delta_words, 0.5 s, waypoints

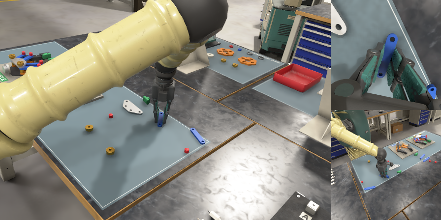R 39 629 932, 0 100 0, 100 0 -6, 17. Base. Camera 648, 5 54 84, 100 -9 0

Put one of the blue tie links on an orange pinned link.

R left 2 up 39 away 1 tipaway 0 close 17 B500500500
